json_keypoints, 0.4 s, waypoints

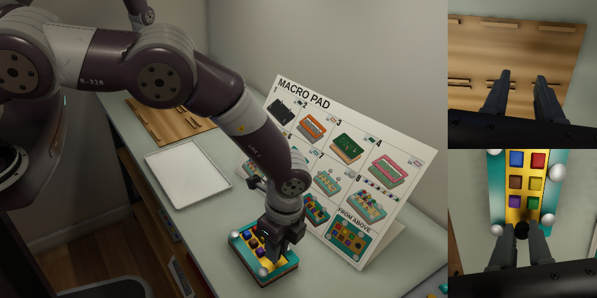R 535 -292 66, -1 1 -100, 87 50 0, 21. L 365 441 120, -1 -1 -100, -15 99 0, 36. Base. Camera 321 -674 683, 20 75 -63, 96 -27 -1
{"right": {"points": [536.3, -292.8, 186.1, 517.7, -302.2, 66.2, 553.1, -282.0, 66.0]}, "left": {"points": [366.1, 441.6, 239.9, 361.2, 468.6, 119.8, 369.5, 413.4, 120.0]}, "base": [0.0, 0.0, 0.000]}

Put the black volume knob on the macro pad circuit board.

{"right": {"points": [535.4, -292.4, 179.6, 525.8, -296.6, 59.6, 543.1, -286.7, 59.6]}, "left": {"points": [366.0, 441.8, 239.9, 361.1, 468.7, 119.8, 369.3, 413.6, 120.0]}, "base": [0.0, -0.1, 0.000]}
